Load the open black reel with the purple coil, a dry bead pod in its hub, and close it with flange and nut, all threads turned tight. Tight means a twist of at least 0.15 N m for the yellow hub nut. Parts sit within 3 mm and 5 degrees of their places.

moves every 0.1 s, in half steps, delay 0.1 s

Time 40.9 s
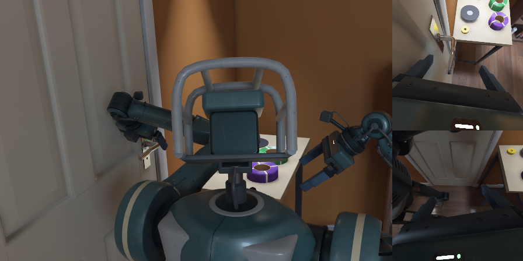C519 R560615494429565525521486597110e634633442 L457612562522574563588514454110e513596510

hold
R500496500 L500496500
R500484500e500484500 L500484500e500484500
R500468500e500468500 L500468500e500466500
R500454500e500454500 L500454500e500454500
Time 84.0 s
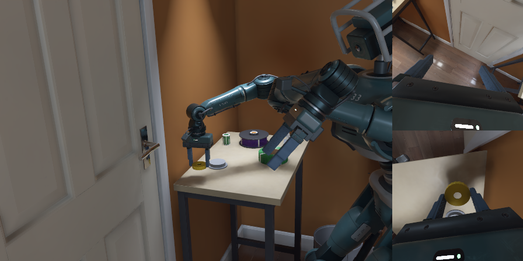C519 R495660633500600500403499526057e565591662 L533588458433574494507514599110e557571531

R555474577500470500500e554474575
R563494587499470498500e564488578
R563498587499470498500e568496572
R564500589500468500500
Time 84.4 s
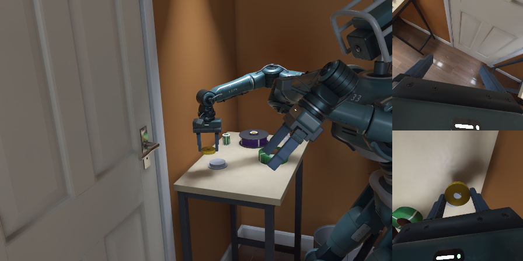C519 R506655649500600500400500504057e578588678 L533587458433574494507514599110e557571531

R563502587500468500500
R563500587500468500500
R563500587500470500500
R563500587499470498500
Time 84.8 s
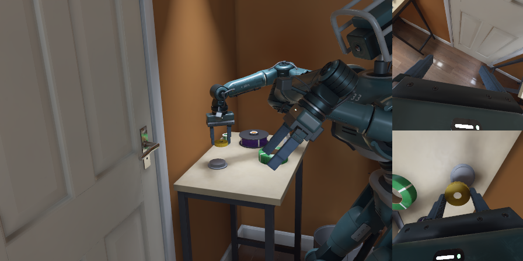C519 R520655668499600500402499480057e594589690 L533588458433574494507514599110e557571531

R564500589501468497500
R563500587500468500500
R563500587500470500500
R563500587500470500500
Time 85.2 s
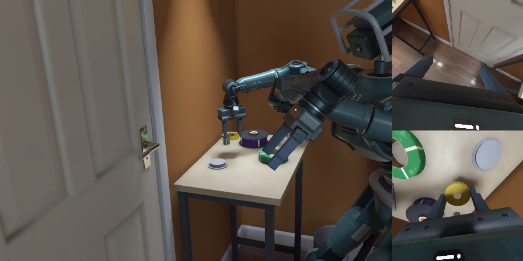C519 R533655687500600499409499458057e610591697 L533588458433574494507514599110e557571531

R563502587502468499500
R563502587502468499500
R562500585500468500500
R557502578500470500500
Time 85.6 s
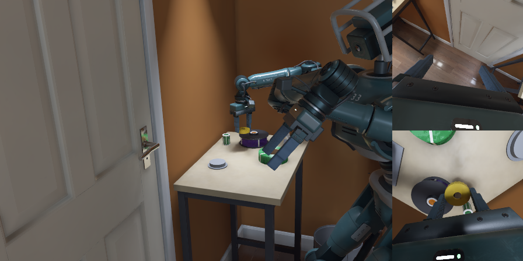C519 R545655703500600500419500441057e620592699 L533588458433574494507514599110e557571531

R552508570500470500500
R536516552500472500500
R522522534500476500500
R510522515502484499500
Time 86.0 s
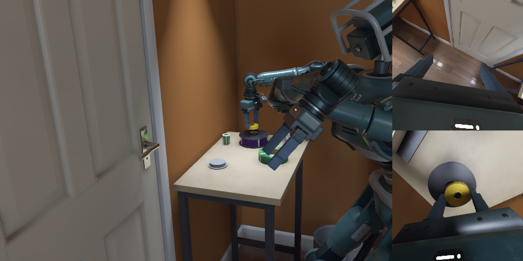C519 R556657718500600499434499425057e629593700 L533588458433574494507514599110e557571531

R504518505
R500510500500498500500
hold
hold
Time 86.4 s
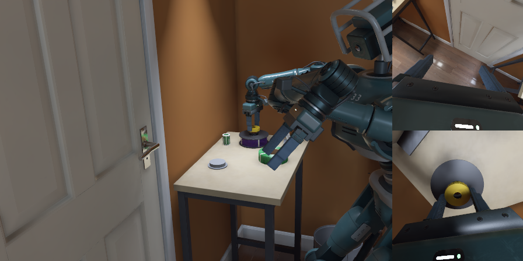C519 R557660720500600500440500420057e629594700 L533588458433574494507514599110e557571531

hold
R499502498
R500504500
R500508500
R500508500
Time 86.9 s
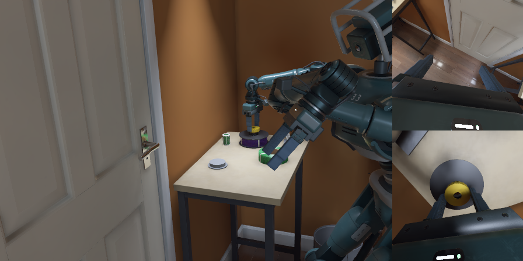C519 R557661720500600500440500420057e629594700 L533588458433574494507514599110e557571531

R502508499
R502506499501500502500
R500506500
R501506502
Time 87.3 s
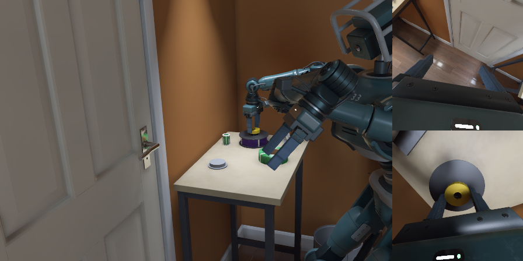C519 R557663720499600500440500420057e629594700 L533588458433574494507514599110e557571531

R501508502
R500508500
R497508499
R499510498
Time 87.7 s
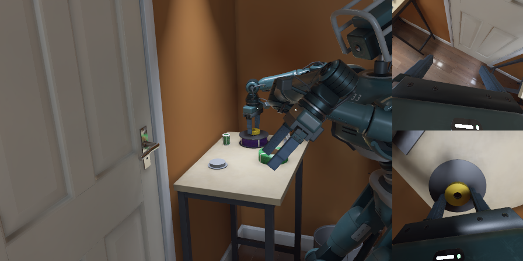C519 R558664720500600501440501420057e629594700 L533588458433574494507514599110e557571531

R500500500500500500500
hold
hold
hold
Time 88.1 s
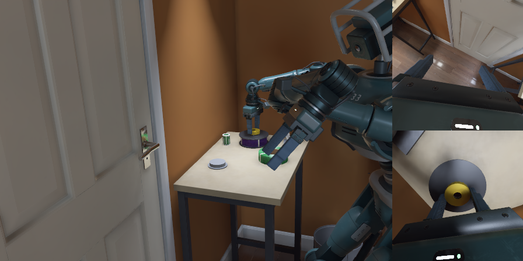C519 R558664720500600501440501420057e629594700 L533588458433574494507514599110e557571531

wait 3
R499504498498500501500
R499506498
R499510498
R499512498
R500502500500500500500
R500502500498500501500
hold
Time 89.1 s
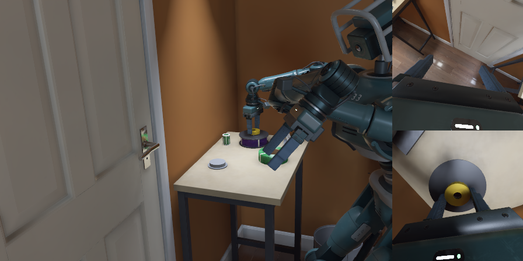C519 R558664720500600501440501420057e629594700 L533588458433574494507514599110e557571531

hold
hold
hold
R499502498496514501500
R499504498496536501500
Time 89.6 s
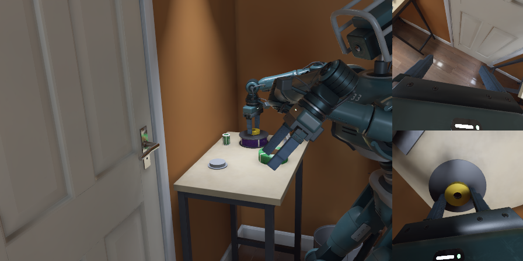C519 R558664720500600501437501423057e629594700 L533588458433574494507514599110e557571531

R499504498496568500500
R499504498496594500500
R499504498496606501500
R499504496496610501500
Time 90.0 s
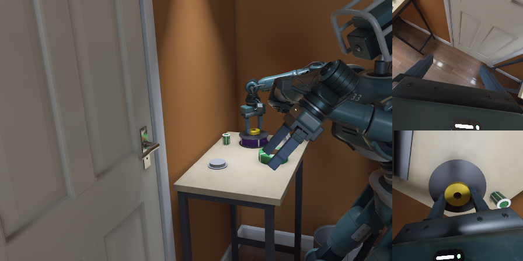C519 R558664720500600500404500473057e629594700 L533588458433574494507514599110e557571531

R497504497498610501500
R497504499498610501500
R497504499497612499500
R500504500497612499500
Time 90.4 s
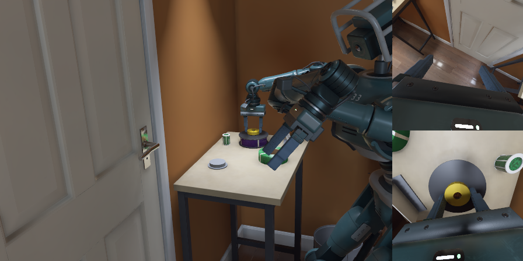C519 R557664720500600499414500550057e629594700 L533588458433574494507514599110e557571531

R500504500499612498500
R500504500499610498500
R500504500497612497500
R501504502497612497500
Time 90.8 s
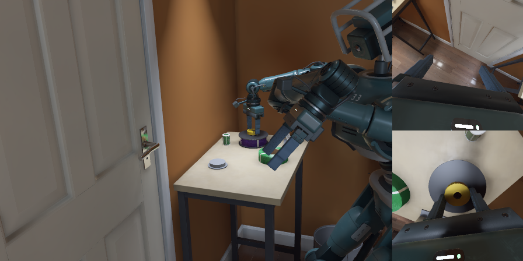C519 R557664719499600500477500597057e629594700 L533588458433574494507514599110e557571531

R501504502497610497500
R501504502497610497500
R501504502497612497500
R501506502497612497500
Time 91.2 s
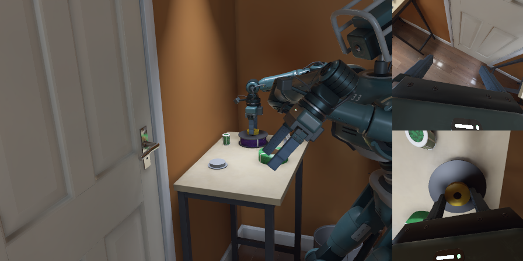C519 R557664719499600500545501589057e629594700 L533588458433574494507514599110e557571531

R503506501497610497500
R503504501497610499500
R503504501497612499500
R503504501497612499500
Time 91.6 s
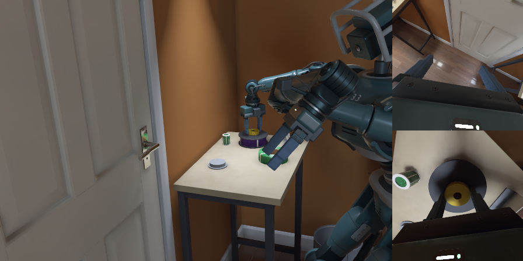C519 R557664719500600500595500530057e628594700 L533588458433574494507514599110e557571531

R501504502497612499500
R503504501497612499500
R503504501497612499500
R503504501499610498500
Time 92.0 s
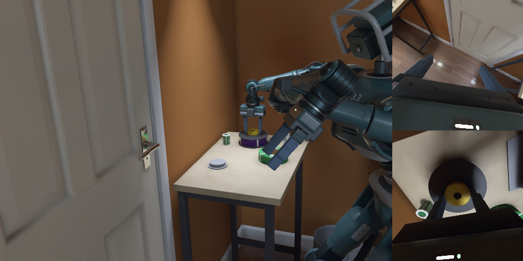C519 R557664719499600499587500451057e629594700 L533588458433574494507514599110e557571531

R503504501499610496500
R503504501499606496500
R503504501497590497500
R504504499497564497510
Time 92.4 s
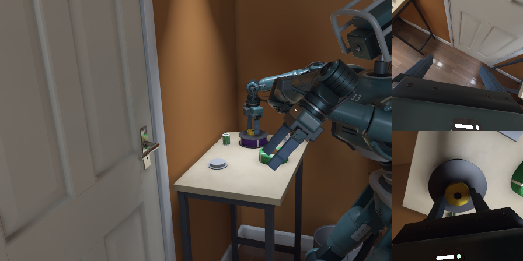C519 R557665720498600500529500404057e629594700 L533588458433574494507514599110e557571531

R504504499497536497508
hold
hold
R500500500500498500500
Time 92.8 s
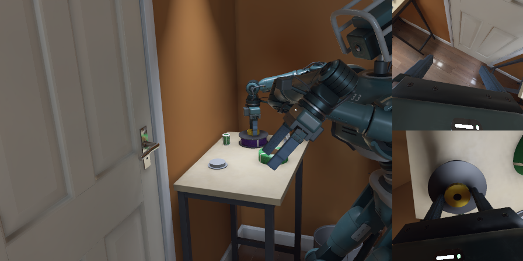C519 R557665720499600499507499400065e629594700 L533588458433574494507514599110e557571531

R500498500500486500500
R500498500500466500500
R500498500500436500500
R500500500501410502500
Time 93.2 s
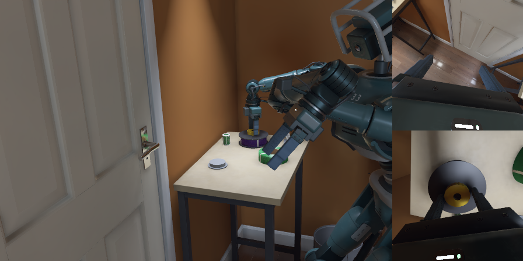C519 R557665720500600499532499405065e629594700 L533588458433574494507514599110e557571531

R500500500501398502500
R500500500501394502500
R498500501501394502500
R500500500501394502500
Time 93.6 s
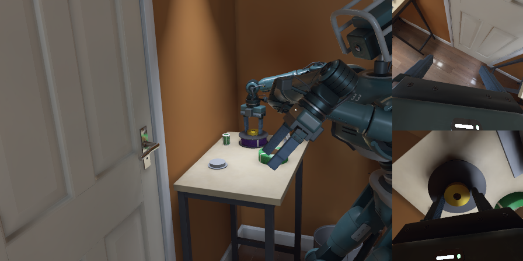C519 R557665720500600499588500453065e629594700 L533588458433574494507514599110e557571531

R500500500501394502500
R500500500501396502500
R500500500501396502500
R500500500501394502500
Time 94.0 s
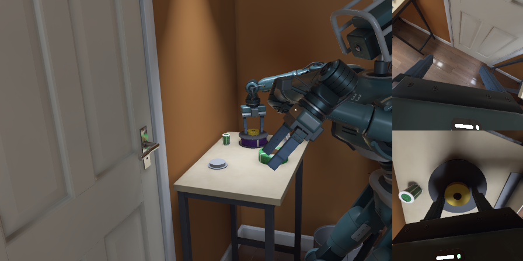C519 R557665720500600499598500519065e629594700 L533588458433574494507514599110e557571531

R500500500501394502500
R500500500501394502500
R500500500501396502500
R500500500501394502500
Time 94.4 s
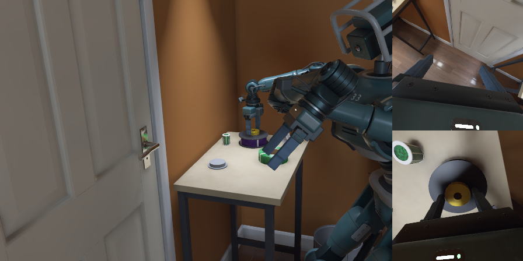C519 R557665719500600499549501587065e629594700 L533588458433574494507514599110e557571531

R500500500501394502500
R500500500501394502500
R500500500501394502500
R500500500499396503500
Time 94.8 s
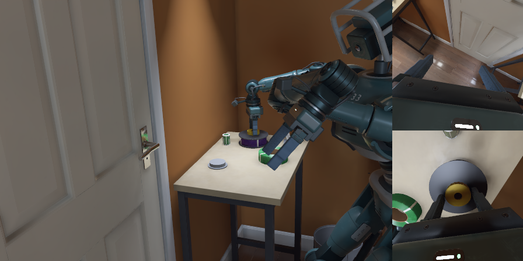C519 R557665719500600499473501596065e629594700 L533588458433574494507514599110e557571531

R500500500499396503500
R500500500501394502500
R500500500501394502500
R500500500501394502500
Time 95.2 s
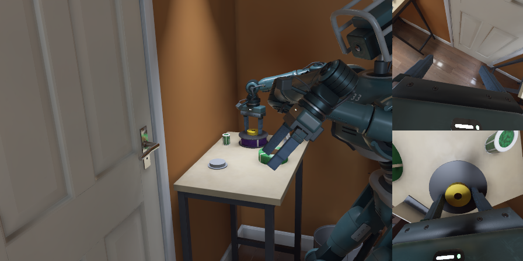C519 R557665719500600499413500550065e629594700 L533588458433574494507514599110e557571531

R500500500501394502500
R500500500501394502500
R500500500501394502500
R500500500501394502500
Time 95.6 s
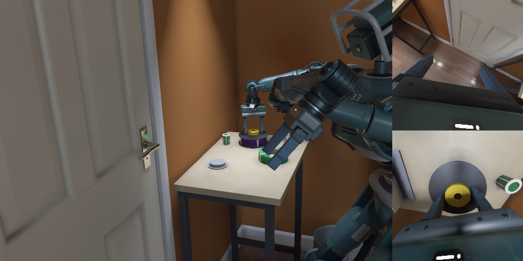C519 R557665719500600499401499485065e629594700 L533588458433574494507514599110e557571531

R500500500501394502500
R500500500501400502500
R500500500501416502500
R500500500501438502500
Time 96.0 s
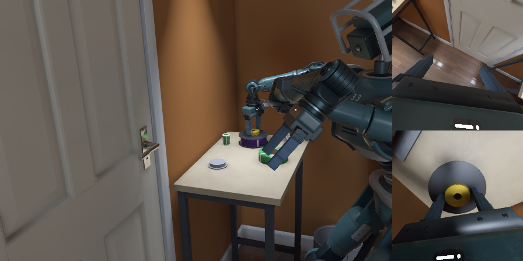C519 R557665719499600499438499422065e629594700 L533588458433574494507514599110e557571531

R500500500500466500500
hold
hold
R500500500500500500460
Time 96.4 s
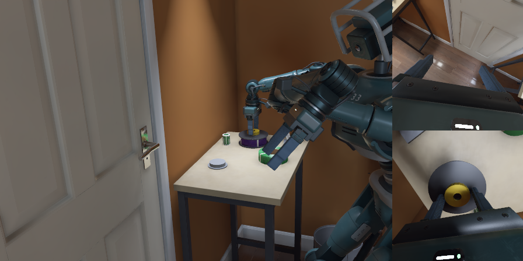C519 R557665719500600499456499410065e629594700 L533588458433574494507514599110e557571531

R500500500500500500460
R500500500500500500460
R500500500500500500460
R500500500500500500490
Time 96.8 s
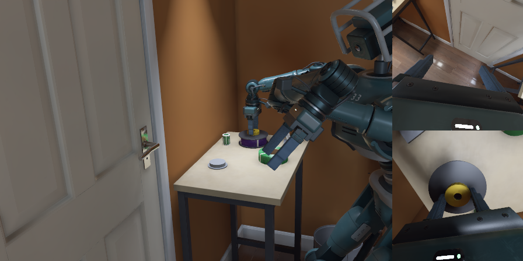C519 R557665719500600499456499410057e629594700 L533588458433574494507514599110e557571531

R500500500500502500490
R500500500500502500490
R500500500500500500500
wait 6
R499498503
hold
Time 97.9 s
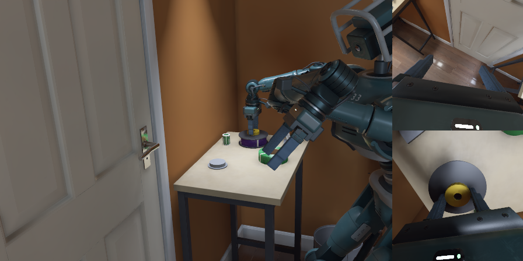C519 R557665720500600498456499410057e629594700 L533588458433574494507514599110e557571531

hold
R500498500
R500498500500502500500
R500500500500516500500
R500500500500534500500
R500500500499564498500
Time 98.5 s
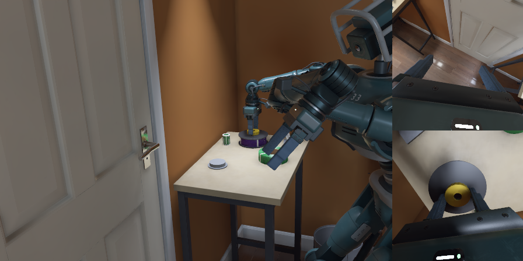C519 R557665720500600499452499412057e629594700 L533588458433574494507514599110e557571531

R500502500499590498500
R500502500499602498500
R502502499499604498500
R502502499499606496500
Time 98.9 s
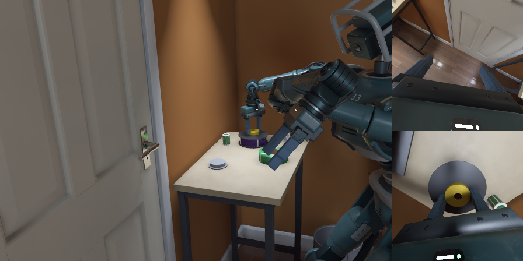C519 R557665720499600499411499454057e629594700 L533588458433574494507514599110e557571531

R502502499499608496500
R502502499499606496500
R502502499499606496500
R502502499496606495500
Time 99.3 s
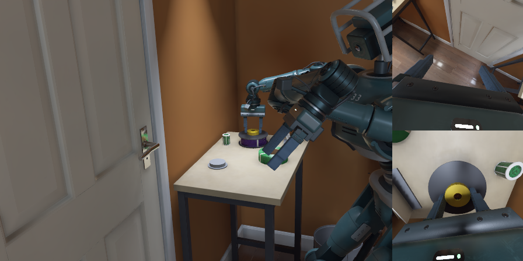C519 R557665720498600500408498539057e629594700 L533588458433574494507514599110e557571531

R502502499496606495500
R502502499496606495500
R501502497496606495500
R501502497495606498500
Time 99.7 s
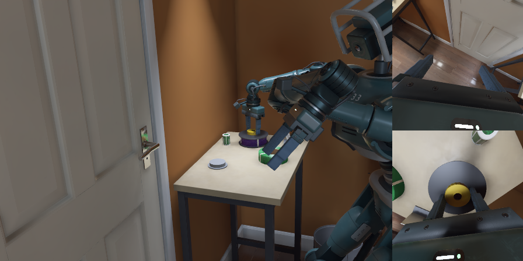C519 R557665720499600500462499592057e629594700 L533588458433574494507514599110e557571531

R501502497495606498500
R501502497495606498500
R499504496495606498500
R499502496494606500500
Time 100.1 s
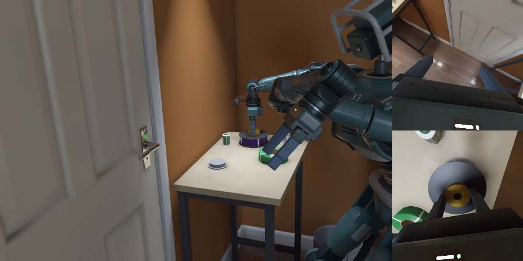C519 R558665720500600501529499596057e629594700 L533588458433574494507514599110e557571531

R499502496494606502500
R497502497494606502500
R497502497496606501500
R497502497496606501500
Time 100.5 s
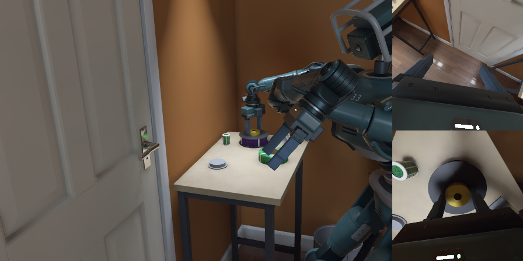C519 R558665720501600500592499540057e628595700 L533588458433574494507514599110e557571531

R496502500497606503500
R496502500499606503500
R496502501501606502500
R498502501501606502500
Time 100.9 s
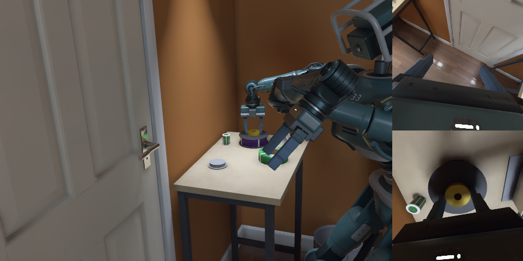C519 R558665720501600498596499473057e628595700 L533588458433574494507514599110e557571531

R498500501500606500500
R498502501500606500500
R501502502500602500500
R501500502499586498500
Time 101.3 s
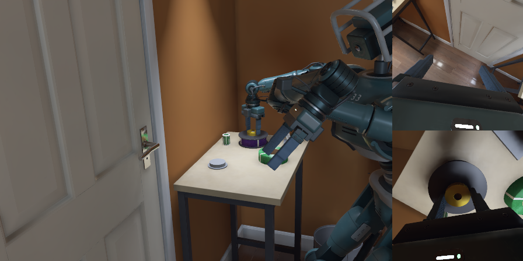C519 R557666719499600498541499409057e629594700 L533588458433574494507514599110e557571531

R501500502499562498510
R500500500499534498508
hold
hold
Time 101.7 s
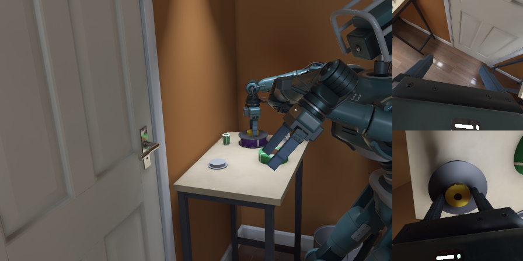C519 R558666720499600499505499400067e629594700 L533588458433574494507514599110e557571531

R500500500500496500500
R500500500500486500500
R500498500501468502500
R500498500501440502500
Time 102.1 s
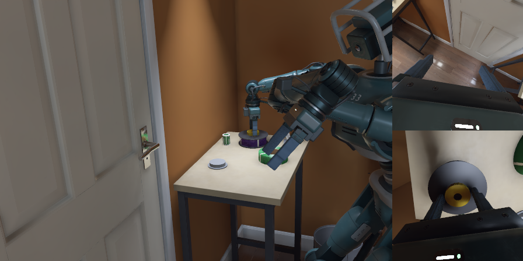C519 R557666720500600498508499400065e629595700 L533588458433574494507514599110e557571531

R500500500501414502500
R500502500501402502500
R500500500501400502500
R500500500501400502500
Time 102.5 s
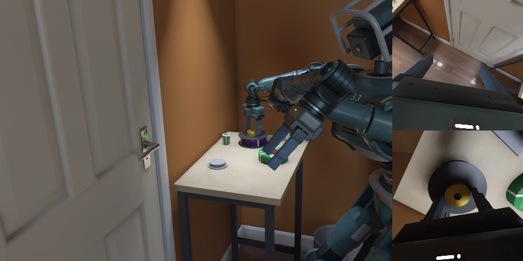C519 R557665720499600499560499420065e629594700 L533588458433574494507514599110e557571531

R500500500501400502500
R500500500501398502500
R500500500501400502500
R500500500501400502500
